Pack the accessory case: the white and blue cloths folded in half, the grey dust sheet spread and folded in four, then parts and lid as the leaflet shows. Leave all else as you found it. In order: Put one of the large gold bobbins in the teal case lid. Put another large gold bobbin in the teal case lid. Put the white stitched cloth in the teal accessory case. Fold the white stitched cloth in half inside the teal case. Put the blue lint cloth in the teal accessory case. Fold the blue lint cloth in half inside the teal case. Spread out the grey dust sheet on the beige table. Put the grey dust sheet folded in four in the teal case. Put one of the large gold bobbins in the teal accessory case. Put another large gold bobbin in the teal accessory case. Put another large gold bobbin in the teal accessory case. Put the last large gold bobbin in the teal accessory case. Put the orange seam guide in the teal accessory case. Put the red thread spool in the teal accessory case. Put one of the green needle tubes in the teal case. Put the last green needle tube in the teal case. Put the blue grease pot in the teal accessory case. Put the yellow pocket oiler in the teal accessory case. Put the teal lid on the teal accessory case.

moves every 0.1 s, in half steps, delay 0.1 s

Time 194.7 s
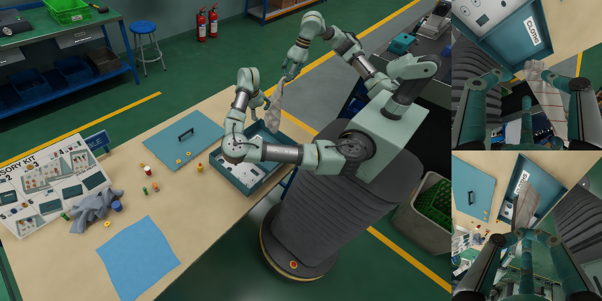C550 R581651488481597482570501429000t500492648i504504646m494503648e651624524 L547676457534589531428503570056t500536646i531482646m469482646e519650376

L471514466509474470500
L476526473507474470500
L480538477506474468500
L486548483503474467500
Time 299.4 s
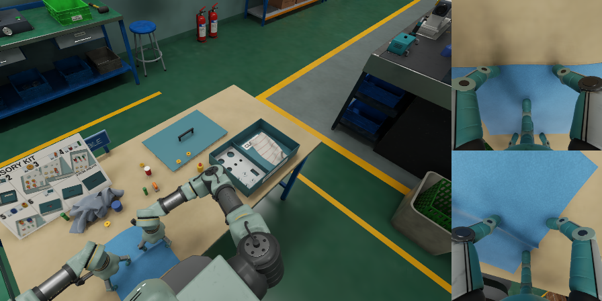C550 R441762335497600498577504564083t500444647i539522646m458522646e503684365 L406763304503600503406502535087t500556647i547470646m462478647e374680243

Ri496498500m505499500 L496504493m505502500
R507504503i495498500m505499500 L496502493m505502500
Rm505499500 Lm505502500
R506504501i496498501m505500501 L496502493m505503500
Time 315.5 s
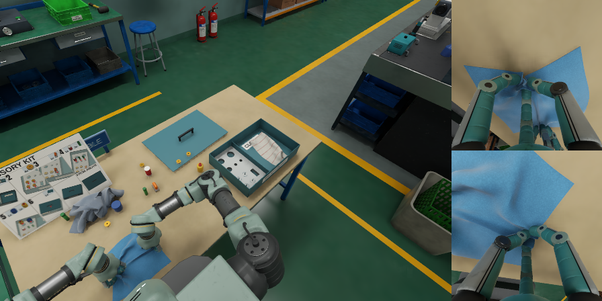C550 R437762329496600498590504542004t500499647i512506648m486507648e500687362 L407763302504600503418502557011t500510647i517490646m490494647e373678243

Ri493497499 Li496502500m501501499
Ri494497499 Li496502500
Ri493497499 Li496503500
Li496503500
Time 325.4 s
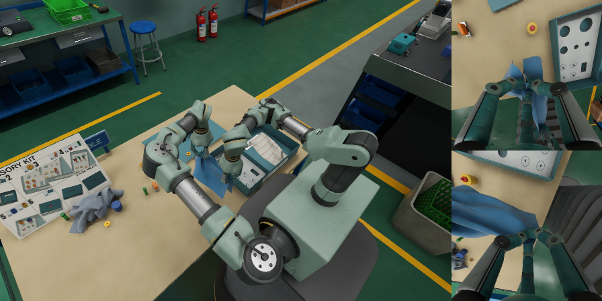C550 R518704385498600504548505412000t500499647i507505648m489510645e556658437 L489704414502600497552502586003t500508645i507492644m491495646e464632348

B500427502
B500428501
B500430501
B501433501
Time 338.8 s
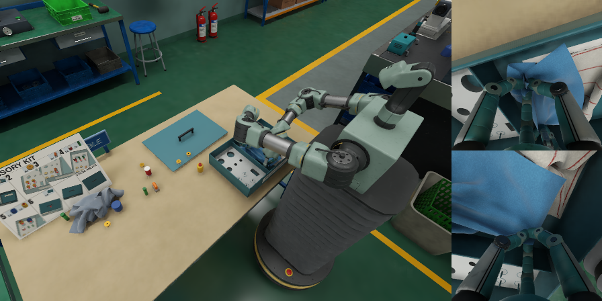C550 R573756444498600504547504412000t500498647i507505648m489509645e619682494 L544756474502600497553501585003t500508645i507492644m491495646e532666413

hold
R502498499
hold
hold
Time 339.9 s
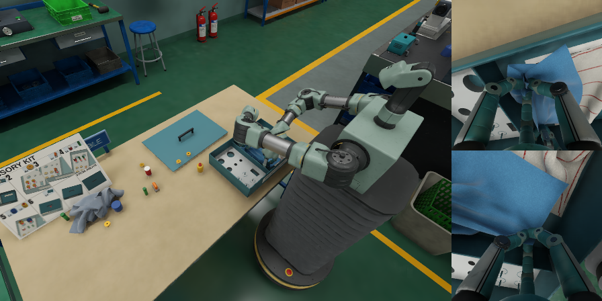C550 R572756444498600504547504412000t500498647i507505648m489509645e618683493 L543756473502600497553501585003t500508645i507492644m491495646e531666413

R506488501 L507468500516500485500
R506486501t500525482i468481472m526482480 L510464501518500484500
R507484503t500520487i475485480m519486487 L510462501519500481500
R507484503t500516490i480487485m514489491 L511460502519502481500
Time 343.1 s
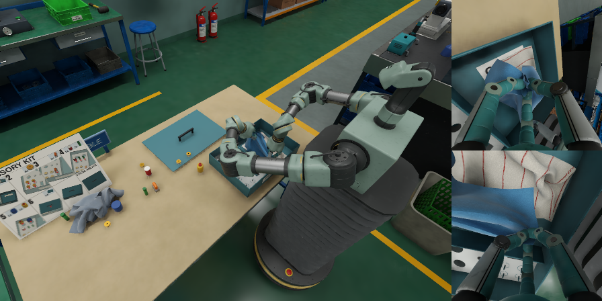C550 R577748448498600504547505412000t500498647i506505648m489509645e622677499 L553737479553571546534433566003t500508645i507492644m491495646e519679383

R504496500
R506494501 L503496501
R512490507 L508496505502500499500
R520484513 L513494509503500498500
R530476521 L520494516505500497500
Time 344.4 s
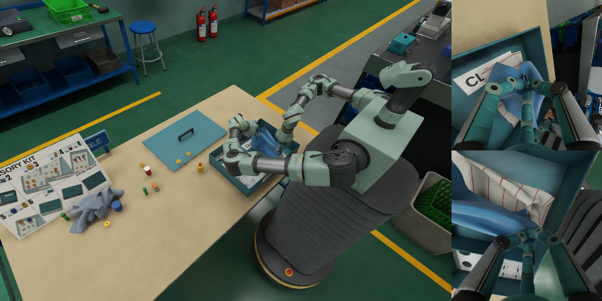C550 R588740457498600504547504412001t500498647i507505648m489509646e632670509 L559736486557565550530427562003t500508645i507492644m491495646e523684387

R498528494 L497528495
R496530490t500516490 L496528493
R495530489 L492526491
R493524485 L490524488498500504500
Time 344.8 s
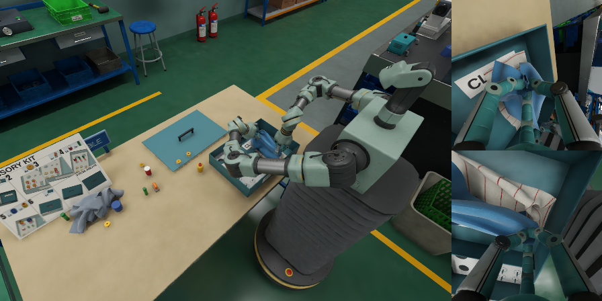C550 R588744457498600504547504412001t500498647i507505648m489509646e632674508 L558741485557565550529427561003t500508645i507492644m491495646e524687387

R489520483 L486518485496500505500
R484516479 L484512482494500506500
R480514477 L480508480493500507500
R479512475t500519488i476485482m518487488 L479504478493500507500
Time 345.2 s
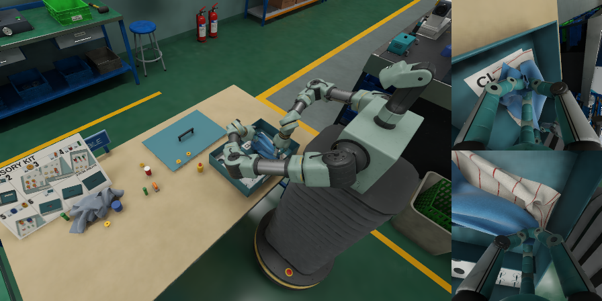C550 R585748454498600504547504412001t500498647i507505648m489509646e630677505 L556745483556567549531428563003t500508645i507492644m491495646e524687386

R480512472t500522486i473483478m522485485 L480504477491500508500
R480512472t500524483i470482474m525483481 L480504477492498510500
R480512472t500527481i467480470m527482478 L479504475492500510500
R478512473t500529478i465479466m530480474 L478504476492500510500
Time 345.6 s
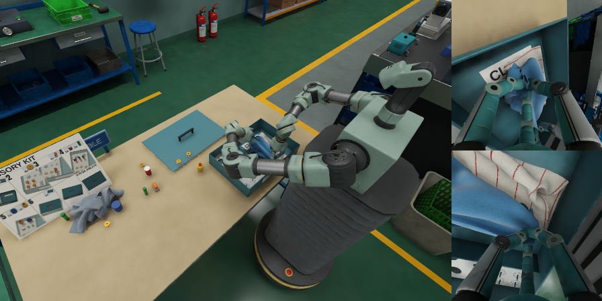C550 R581751450498600504547504412000t500498647i507505648m489509646e626679502 L552747480553572546534433566003t500508645i507492644m491495646e522685385

R478512473t500530477i463478464m531479473 L479502478493500507500
R479512475 L479504478493500507500
R482510476 L480504480493500507500
R484508479i464478464 L484502482493500507500
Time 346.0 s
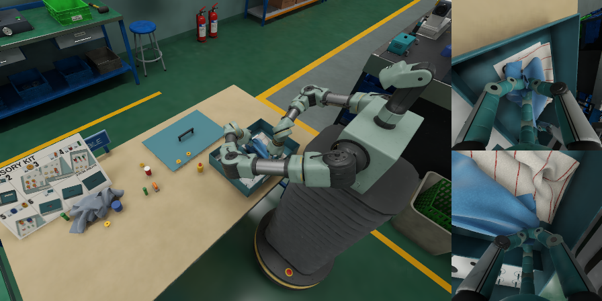C550 R577753446498600504547504412000t500498647i506505648m489509645e622681497 L548748476549576543537437569003t500508645i507492644m491495646e521683383

R488506481 L487500487494500506500
L492500491
R498502494
L502498499499500503500
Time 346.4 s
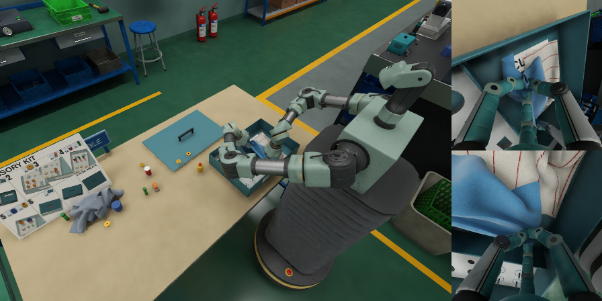C550 R574755444498600504547505412000t500498647i506505648m489509645e619682494 L545749473547579540539441571003t500508645i507492644m491495646e520681382

L503496501
hold
hold
R504496500
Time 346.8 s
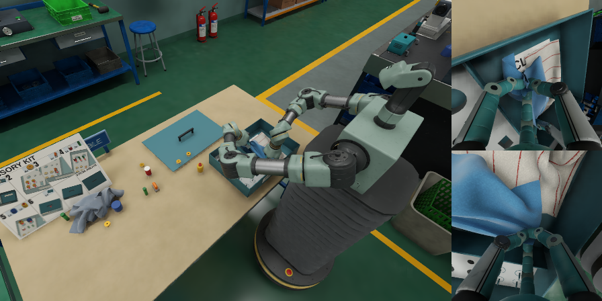C550 R574755443498600504547505412000t500498647i506505648m489509645e619682494 L545749473546579539540442571003t500508645i507492644m491495646e520681382

R504492500 L504492502
R506484501 L505486504
R509476504 L509478506
R513462509 L512466507
R516452511 L514456510
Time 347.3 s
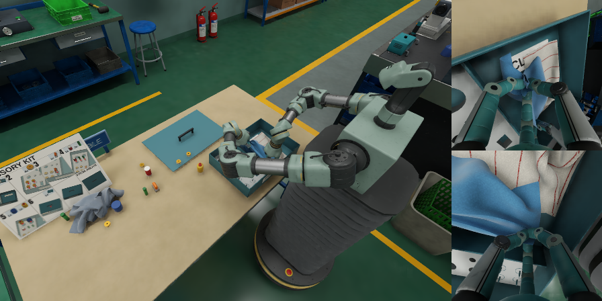C550 R574753444498600504547505412000t500498647i506505648m489509645e619681495 L545748473546579539539442571003t500508645i507492644m491495646e519680382

R518442513 L515450512
R518440513 L518448513
R519438514 L518446513
R516436514 L519442514
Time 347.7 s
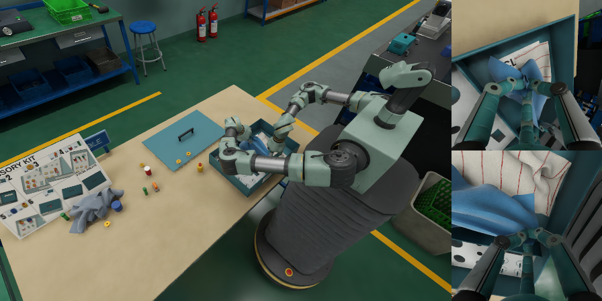C550 R577744446498600504547505412000t500498647i506505648m489509645e620676498 L548740475546580539540442571003t500508645i507492644m491495646e518676383

R517430515t500528479i466479468m529481476 L518438513498500501500
R515422516t500523484i472483476m523484483 L517430515496500505500
R516412518t500517490i479487484m516488490 L516420514493500507500
R515404519t500516491i480487486m515489491 L515410516491500508500
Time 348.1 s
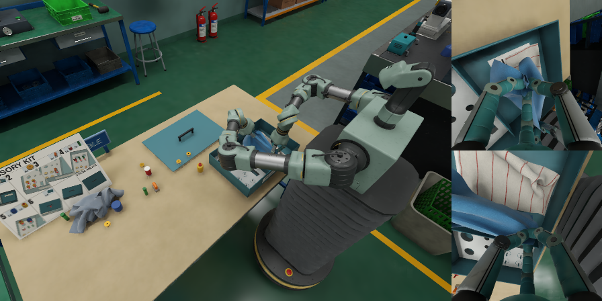C550 R579732448498600504547505412000t500498647i507505648m489509645e621668502 L550730477545581539540443572003t500508645i507492644m491495646e517671385

R516398521 L514404515489500509500
R515394519t500516490i479487485 L514402515490500511500
R516394521 L514402515489500512500
R515394519 L515400516489500512500
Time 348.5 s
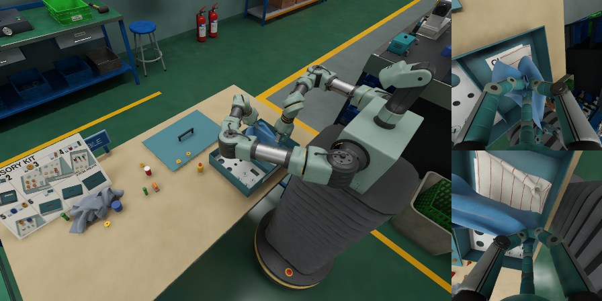C550 R581716452498600504547505412001t500498647i507505648m489509646e623657506 L552715480540585534543450575003t500508645i507492644m491495646e516659390

R515396519 L514402515488500510500
R515400519 L514406515489500509500
R512414516 L512420511491500508500
R510432512 L511436510493500507500
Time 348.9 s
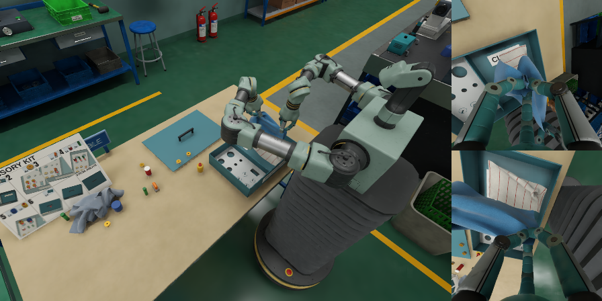C550 R584699455498600504547505412001t500498647i507505648m489509646e626644509 L553699482535589529546457578003t500508645i507492644m491495646e518646396

R506456506 L508460505
R504476502 L504476502
L502490499
R502494499
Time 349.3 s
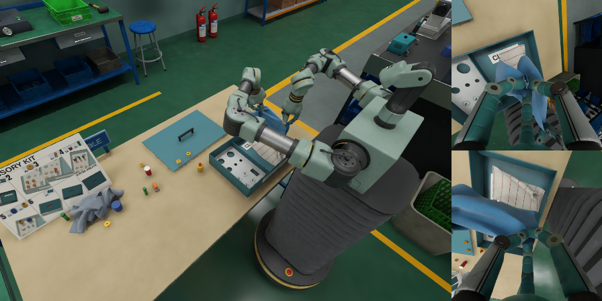C550 R585692457498600504547504412001t500498647i507505648m489509646e628638510 L554693483532591526547461579003t500508645i507492644m491495646e520639399

hold
hold
hold
hold
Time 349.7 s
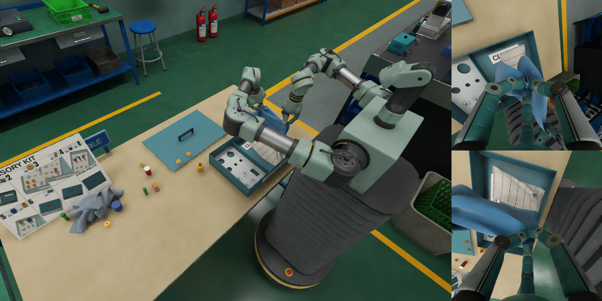C550 R585691457498600504547504412001t500498647i507505648m489509646e628638510 L554693484533591526547460579003t500508645i507492644m491495646e520639399

hold
hold
hold
hold
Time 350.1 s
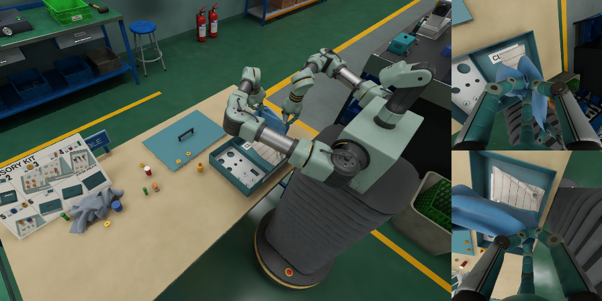C550 R585691457498600504547504412001t500498647i507505648m489509646e628638510 L554693484532591526547460579003t500508645i507492644m491495646e520639399

hold
Lt500475483i474518477m533518472
Lt500489491i487511488m519510485
Lt500511499i508499499m496497497
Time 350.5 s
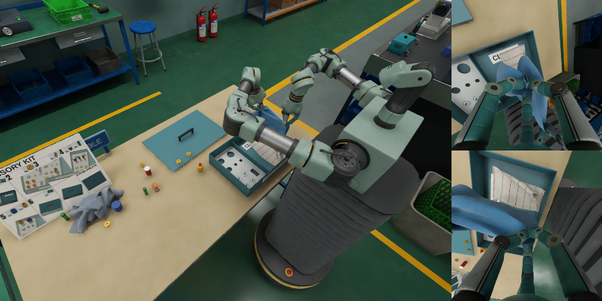C550 R585691457498600504547504412001t500498647i507505648m489509646e628638510 L554693484532591526547460579003t500508645i507492644m491495646e520639399

Lt500524501i521491502m482489500
Lt500525502i523489504m479486502
Li518491503
Lt500505500i506497501m493496501
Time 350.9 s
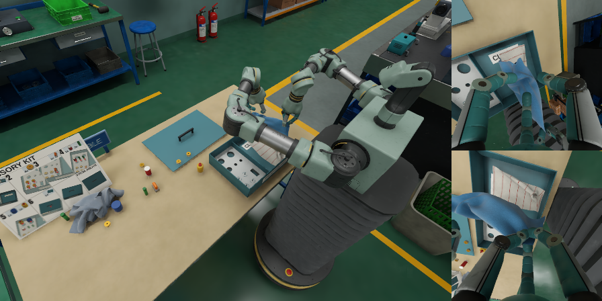C550 R585691457498600504547504412001t500498647i507505648m489509646e628638510 L554693484532591526547460579045t500532646i526485646m474485646e520639399

Lt500499500m499500500
R502496499
R502494499 Li499500500
R500490500 L503496498
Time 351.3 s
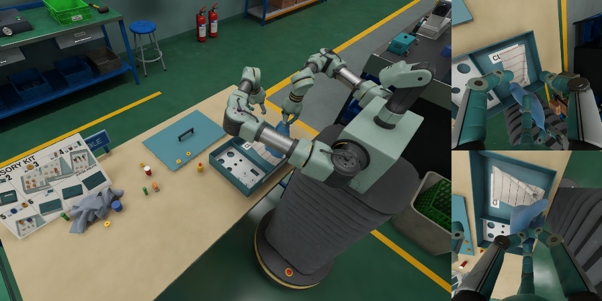C550 R585691457498600504547504412001t500498647i507505648m489509646e628638510 L554693484532591526547460579051t500533646i529483646m471483646e520639399

R501486502 L501494497
R501482502 L501492497
R499482503 L501490497
R499480503 L502490496
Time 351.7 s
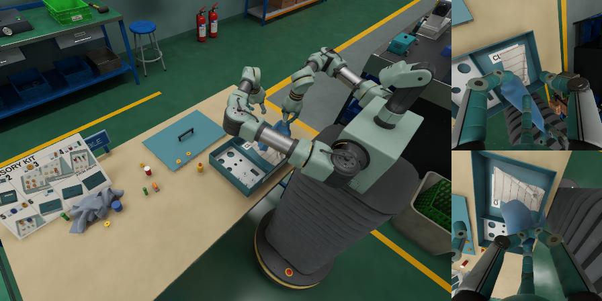C550 R584689457498600504547504412001t500498647i507505648m489509646e628636510 L554692483532591526547460579050t500533646i529483646m471484646e520639399

R499480503 L502492496
R500480504 L502492496
R500480504 L500492496
R500476504 L498490494499498498500
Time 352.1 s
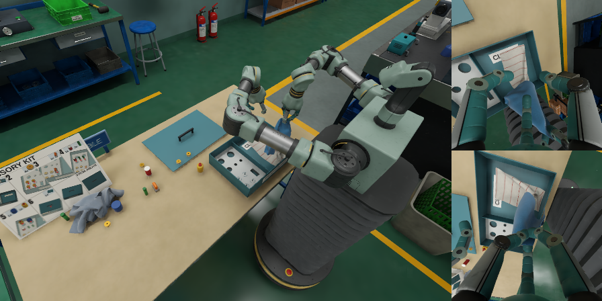C550 R584686458498600504547504412001t500498647i507505648m489509646e629634510 L554691483532591526547460579050t500533646i529483646m471484646e520638399

R501470509 L495490492500492496500
R499464513 L490488488497486492500
R500456519 L483486480497478488500
R498452523 L478484476498472485500
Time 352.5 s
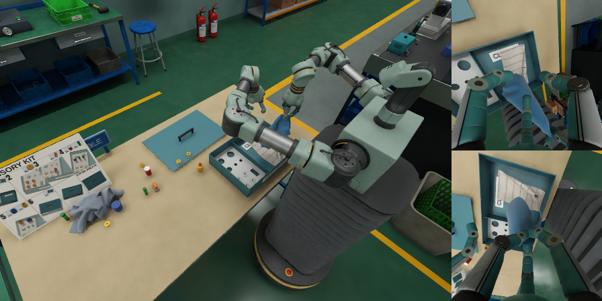C550 R584682460498600504547504412001t500498647i507505648m489509646e630631510 L553690482534590527542460581050t500533646i529483646m471484646e519638397

R500448526 L475484471498468482500
R498446527 L475484471497468481500
R498444527 L473484472497466481500
R499444529500502500500 L473482472497466481500
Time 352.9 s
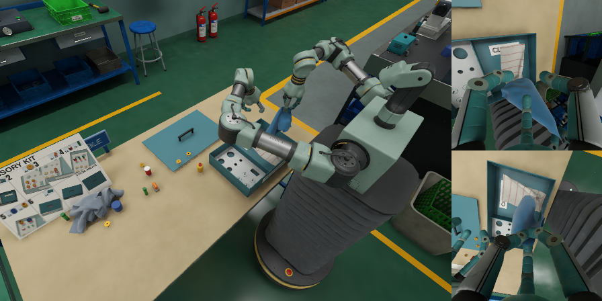C550 R583674465498600504547504412001t500498647i507505648m489509646e633625511 L548687478537587532522458588050t500533646i529483646m471484646e516639390

R499444529 L473484472497466481500
R499446529 L476486470497468481500
R498450527500502500500 L480492468496468479500
R496454527500504500500 L483498466495468477500
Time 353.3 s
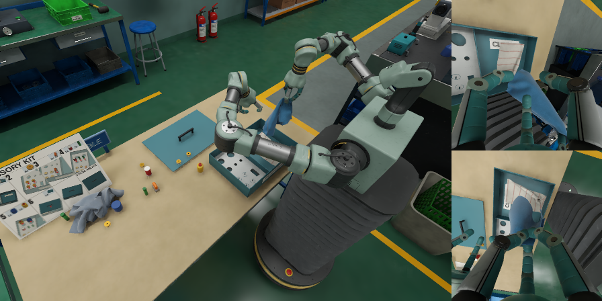C550 R583665470498600504546504412001t500498647i507505648m489509646e637619511 L543685474540583538500459591050t500533646i529483646m471484646e513641382

R495460525500508500500 L489506464494470475500
R492462524500510500500 L494512461493470474500
R492466524499510498500 L499518461490472473500
R492466524497510499500 L499520461490472473500
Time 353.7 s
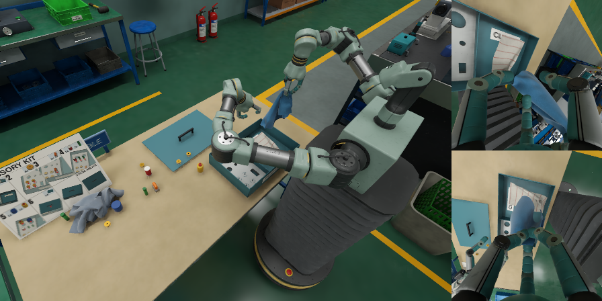C550 R581658474498600503542504410001t500498647i507505648m489509646e640614510 L541686468545579542478464591050t500533646i529483646m471484646e510645374

R492468524497512499500 L499520461490472473500
R492468524498512501500 L500520460492472472500
R492468524500512500500 L499520458490472473500
R492468524500510500500 L499518458490472473500
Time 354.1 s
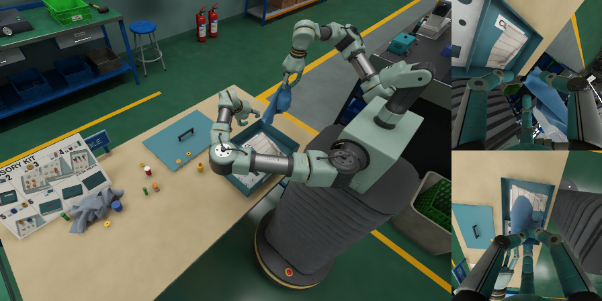C550 R579653478499600502536502407001t500498647i507505648m489509646e641611509 L540690462549574546458474587050t500533646i529483646m471484646e509651365

R493468523499510498500 L499520458490472473500
R493468523497512499500 L500520460492472472500
R493470523497512499500 L501520461492472472500
R493470523498510501500 L501518464491474475500
